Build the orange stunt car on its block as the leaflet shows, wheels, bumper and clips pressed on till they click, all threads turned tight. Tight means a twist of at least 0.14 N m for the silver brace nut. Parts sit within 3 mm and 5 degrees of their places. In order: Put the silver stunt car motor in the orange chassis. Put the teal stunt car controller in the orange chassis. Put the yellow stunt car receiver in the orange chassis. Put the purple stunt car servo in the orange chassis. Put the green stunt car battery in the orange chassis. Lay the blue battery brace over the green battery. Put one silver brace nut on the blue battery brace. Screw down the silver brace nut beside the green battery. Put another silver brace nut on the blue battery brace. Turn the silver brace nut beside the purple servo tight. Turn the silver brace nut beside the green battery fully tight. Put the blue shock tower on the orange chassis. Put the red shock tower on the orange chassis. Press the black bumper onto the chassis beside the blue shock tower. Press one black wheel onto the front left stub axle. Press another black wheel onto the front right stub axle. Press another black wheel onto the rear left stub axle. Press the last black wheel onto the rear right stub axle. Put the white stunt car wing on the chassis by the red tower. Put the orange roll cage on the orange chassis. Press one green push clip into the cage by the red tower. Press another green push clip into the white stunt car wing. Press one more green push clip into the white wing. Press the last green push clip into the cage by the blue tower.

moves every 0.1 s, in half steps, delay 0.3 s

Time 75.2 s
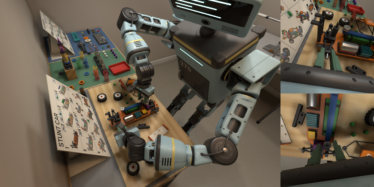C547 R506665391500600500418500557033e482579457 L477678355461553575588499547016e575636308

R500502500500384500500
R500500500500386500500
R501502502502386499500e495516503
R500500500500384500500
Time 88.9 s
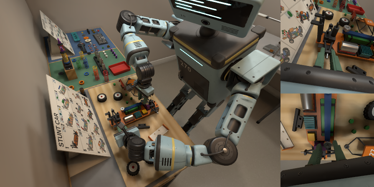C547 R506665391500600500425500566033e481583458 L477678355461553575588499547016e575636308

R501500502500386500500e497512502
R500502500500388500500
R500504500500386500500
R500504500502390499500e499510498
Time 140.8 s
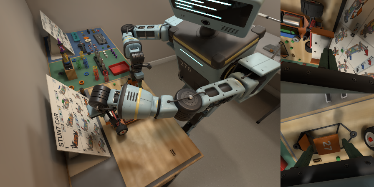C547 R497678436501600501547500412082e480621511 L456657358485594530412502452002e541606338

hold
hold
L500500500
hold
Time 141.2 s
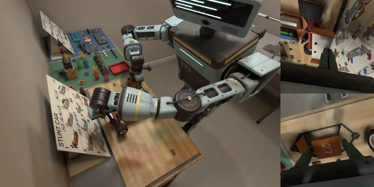C547 R497680436501600501548500412082e481622511 L456661358485594530412502452002e541608338

R500500500501500502460 L500500500500500500510
R500500500501500502460
R500500500500500500460
R500500500500500500490
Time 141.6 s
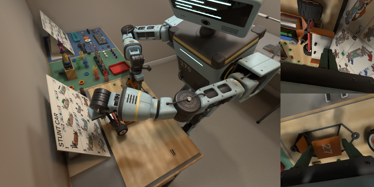C547 R497680436501600501547500412082e481622511 L456661358485594530412502452002e541609338

R500498500500500500490 L500496500
R500482500500500500490 L500472500
R499460498 L506452494497500499540
R499426498 L533464465494500497540e523476452
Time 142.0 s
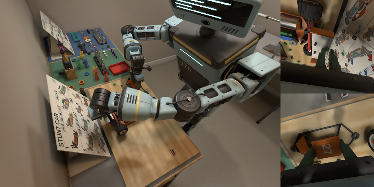C547 R497680436500600501547501412065e481622511 L456661358485594530412502452012e541609338

R502398496498502501500e490448494 L562492435487500494540e544488420
R501384486500508500500e487440482 L580504415483500491540e556492408
R499390470500522500500e483446462 L587504411482502489540e562492416
R495426431500552500500e478464421 L586504409482502489540e563492425
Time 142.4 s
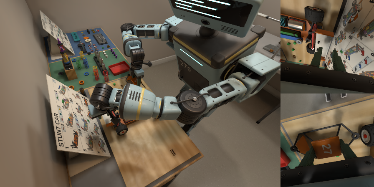C547 R497668436500600500547500412065e480618511 L460654353487596526412501452036e543605334

R490462395500580500500e477478387 L585502410482500489538e564492435
R489480377500592500500e484484375 L584502408484500488500e564490443
R491484372498596501500e495484378 L581504412484500488500e562490451
R490484374498596501500 L565502433486500492500
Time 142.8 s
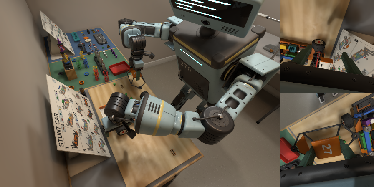C547 R496648425500600500520500402065e476607501 L479654334493599513412500452093e557603315

R489484377498596501500 L545498454490500494500
R489492377498594501500 L523500475
R489502384498588501500 L505500493
R493526423498558501500
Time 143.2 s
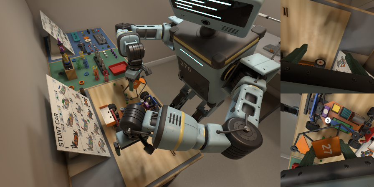C547 R494644397501600501450501414065e475603474 L494654317500600501412500452110e570601304

R496544468497526502500
R496536493
R497512499498502501500
hold
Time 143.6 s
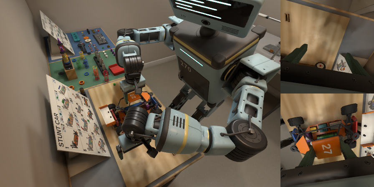C547 R493647377501600501413501451065e480602453 L496654314501600500412501452110e573601302

hold
hold
R498508501502500499500
R497514502503498498500
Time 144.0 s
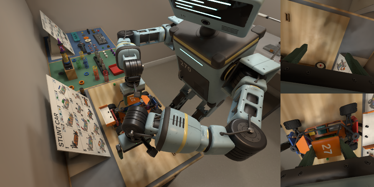C547 R493650376500600500412500453065e480604452 L496654315501600500412501452110e572601302

R498514501
R500512500
R501512502
R501512502
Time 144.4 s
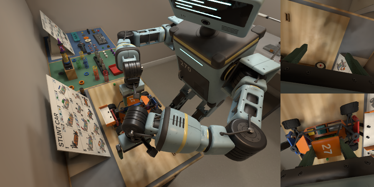C547 R492652377501600501412501452065e480605452 L496654315501600500412501452110e572601302

R500512500
R500514500
R500514500
R500512500
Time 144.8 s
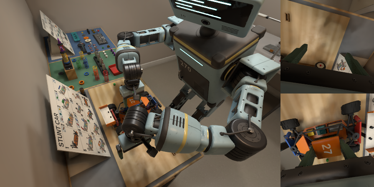C547 R492654377501600501412502452065e480607452 L496654315501600500412501452110e572601302

hold
R500502500
hold
hold
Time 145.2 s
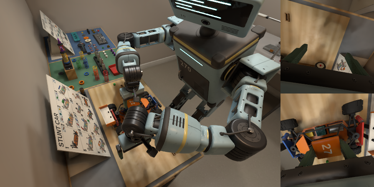C547 R492657377501600501412501452065e480608452 L496654315501600500412501452110e572601302

R500502500500500500510
hold
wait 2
R500482500
R500450500
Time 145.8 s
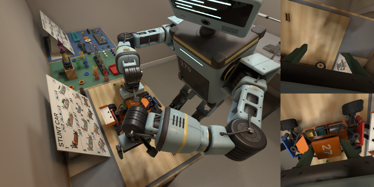C547 R492658377501600501412502452075e480608452 L496654315501600500412501452110e572601302

R489442518500502500500
R474460552500506500500
R461494580499510498460
R452522594499510498460
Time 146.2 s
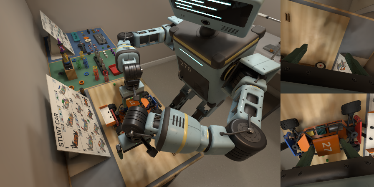C547 R492655377501600501412501452075e480606452 L496654315501600500412501452110e572601302

R448542599500510500467
R450550598500512500500e490520603
R452550597500512500500
R451550600500510500500
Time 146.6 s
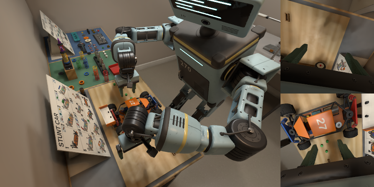C547 R486649389501600500410501457058e475605468 L496654315501600500412501452110e572601302

R451550600500510500500
R451550600501512502500
R452550597503512501500
R452550597502510499500
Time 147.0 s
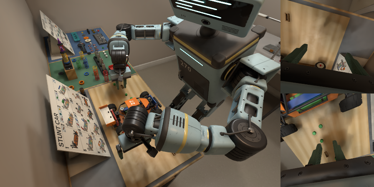C547 R473661414501600500406501465032e475610491 L496654315501600500412501452110e572601302

R458544584500508500500
R469532566500508500500
R482520540
R492508514
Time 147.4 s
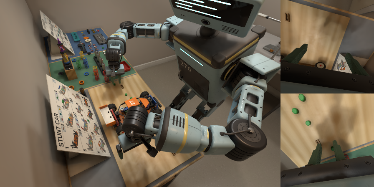C547 R464671433501600500404501473032e479614511 L496654315501600500412501452110e572601302

hold
hold
hold
R500512500
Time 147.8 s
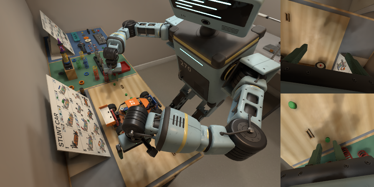C547 R458677445501600500403501477032e482616518 L496654315501600500412501452110e572601302

R499526498499502503500
R499534498e499506498
R499532498
R500522500
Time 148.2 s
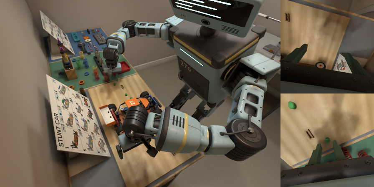C547 R458677445501600500403501477032e482616518 L496654315501600500412501452110e572601302

R500514500500500500468
hold
R500502500
hold
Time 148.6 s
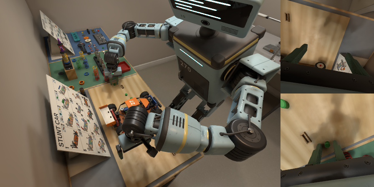C547 R457684445500600500403500478032e482618517 L496654315501600500412501452110e572601302

R500498500
R500482500
R500466493
R507456457500504500500
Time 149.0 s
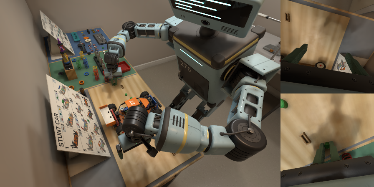C547 R457685445500600500403500478015e482618517 L496654315501600500412501452110e572601302

R517452417500508500500
R521448396500510500500
R521446391500510500500
R521446391500510500500e479478399
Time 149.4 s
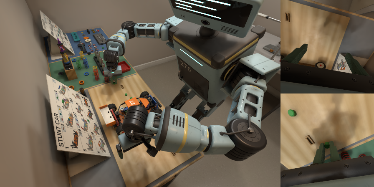C547 R458679441500600499402500479015e481616515 L496654315501600500412501452110e572601302

R521446389500510500500e486474395
R521446389500510500500e494474393
R521446389498510501500
R521444389498510501500
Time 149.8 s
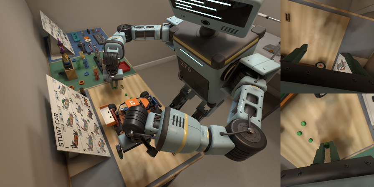C547 R463667417500600500401500486015e475613494 L496654315501600500412501452110e572601302

R522452390500510500500
R521476389500510500500
R521502391498510501500
R517518412498508501500
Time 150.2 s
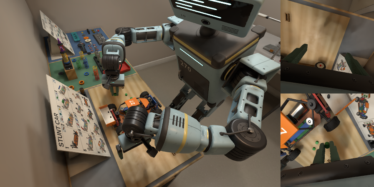C547 R468655393500600500400500494015e475607470 L496654315501600500412501452110e572601302

R511522438498506501500
R505516469
hold
hold
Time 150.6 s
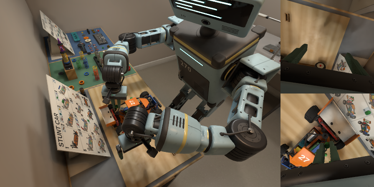C547 R473654368501600500400501502015e483606447 L496654315501600500412501452110e572601302

hold
R498506501502500499500
R498512501
R500514500
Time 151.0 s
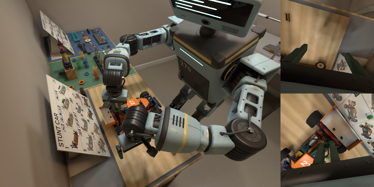C547 R473655366500600499400500503015e485606443 L496654315501600500412501452110e572601302

R500512500
R500512500
R500514500
R500514500
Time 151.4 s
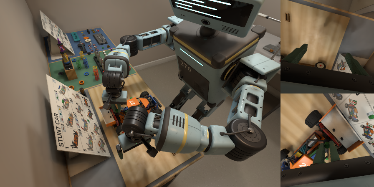C547 R473658366501600500400501503015e485607442 L496654315501600500412501452110e572601302

R500514500
R500514500
R500520500
R500526500
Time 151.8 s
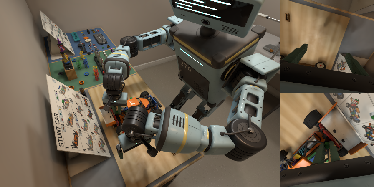C547 R473660366501600500400501503015e485609442 L496654315501600500412501452110e572601302

R500532500
hold
hold
hold
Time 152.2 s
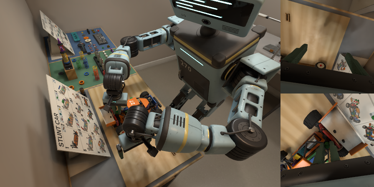C547 R473661366500600500400500503015e485609442 L496654315501600500412501452110e572601302

hold
R498522501
R498512501
R500504500500500500500
R500498500
hold
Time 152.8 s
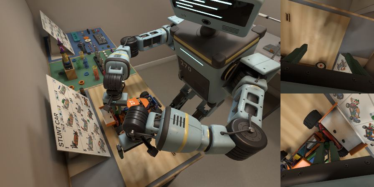C547 R473661366500600499400500503015e485609442 L496654315501600500412501452110e572601302

hold
hold
hold
R500498500500500500510
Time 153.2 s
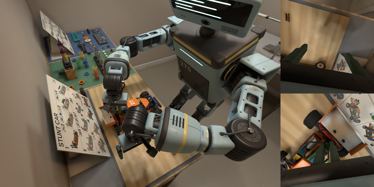C547 R473661366500600500400500503015e485609443 L496654315501600500412501452110e572601302

hold
hold
R500500500
R500498500
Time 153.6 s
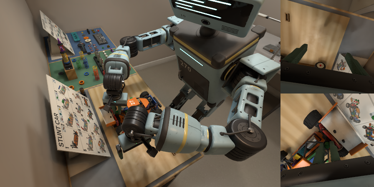C547 R473661366500600500400500503023e485609443 L496654315501600500412501452110e572601302

R500482500
R500462504500502500507
R507438524500506500500
R513428550500510500500
R519450581500516500500
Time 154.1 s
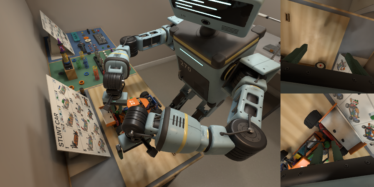C547 R473659366500600500400500503025e485608443 L496654315501600500412501452110e572601302

R526488602502522499500
R527542600502520499500
R524586583501516497500
R522612570501514497500
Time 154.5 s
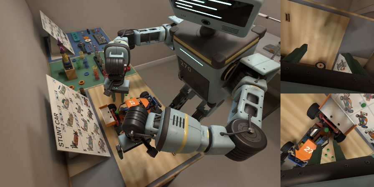C547 R475646374500600499400500509032e480602454 L496654315501600500412501452110e572601302

R519612561502514499500
R515594547502510499500
R511570531502506499500
R504538516e500512516
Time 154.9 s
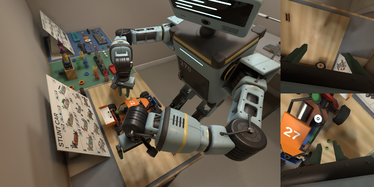C547 R481661396500600499403500524032e475612473 L496654315501600500412501452110e572601302

hold
hold
R502498499
R502502499
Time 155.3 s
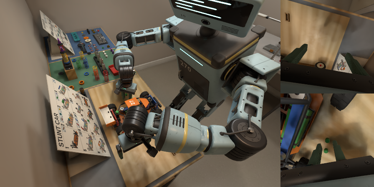C547 R483677403500600500404500529032e475620480 L496654315501600500412501452110e572601302

R501514502
R501526502497500499500
R501534502
R501536502
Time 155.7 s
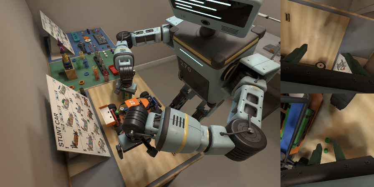C547 R483677403501600500404500529032e475619480 L496654315501600500412501452110e572601302

R502528499
R502516499500500500468
R500506500
hold
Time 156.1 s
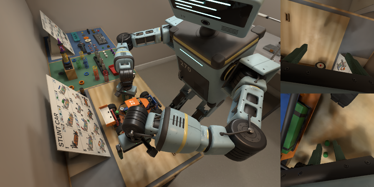C547 R483684403501600499404501529032e476623481 L496654315501600500412501452110e572601302

hold
R498500501
R498486501
R498466497
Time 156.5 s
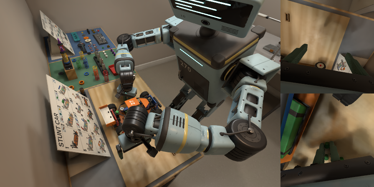C547 R483686403501600499404501529015e476624481 L496654315501600500412501452110e572601302

R487438477500496500500
R475418457500490500500
R468404444500488500500
R468400440500488500500
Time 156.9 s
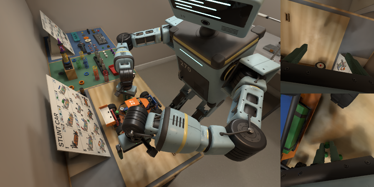C547 R483682403501600499404501529015e476622481 L496654315501600500412501452110e572601302

R462404434501486502500
R459418429501486502500
R458456423500484500500
R455492417500484500500
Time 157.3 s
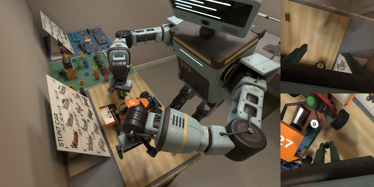C547 R476659390501600499402501520015e475612470 L496654315501600500412501452110e572601302

R455510422498486501500
R463512436499488503500
R475510457499490503500
R489506481
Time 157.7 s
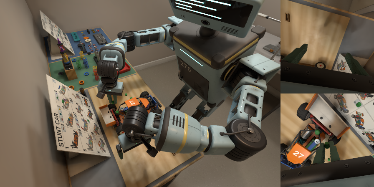C547 R466651373502600500400502508015e481605451 L496654315501600500412501452110e572601302

hold
hold
hold
hold
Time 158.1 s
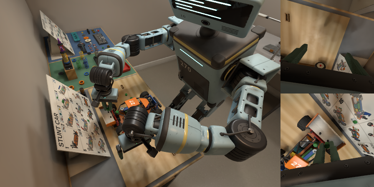C547 R462653365501600500400501502015e487604438 L496654315501600500412501452110e572601302

R499506498
R496512498
R498514497
R499512498
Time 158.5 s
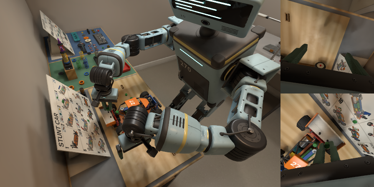C547 R462653365501600499400501502015e487604438 L496654315501600500412501452110e572601302

R502512499
R500514500
R500514500
R500514500
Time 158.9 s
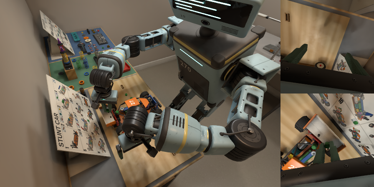C547 R462656365501600499400501502015e488605438 L496654315501600500412501452110e572601302

R500520500
R500526500
R499528498
R499528498
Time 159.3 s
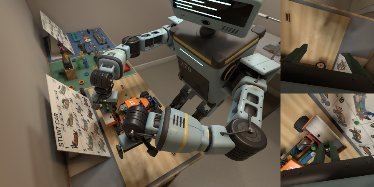C547 R462657365500600499400500502015e488606438 L496654315501600500412501452110e572601302

hold
hold
hold
hold
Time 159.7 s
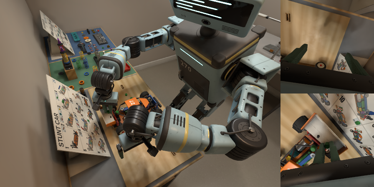C547 R462659365500600499400500502015e488607438 L496654315501600500412501452110e572601302

R499520498
R499510498
R499504498500500500500
R499498498
hold
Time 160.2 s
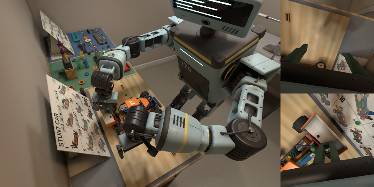C547 R462659365500600499400500502015e488607438 L496654315501600500412501452110e572601302

hold
R499498498500500500510
hold
R500498500
hold
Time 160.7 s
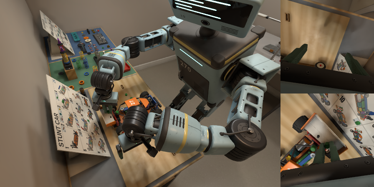C547 R462659365500600499400500502015e487607438 L496654315501600500412501452110e572601302

R500490500
R500472500
R509464516500500500507
R527474542
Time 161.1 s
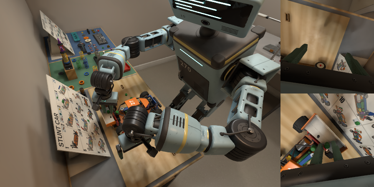C547 R462658365500600499400500502025e488607438 L496654315501600500412501452110e572601302

R534486563
R535492565
R533496557
R528498544
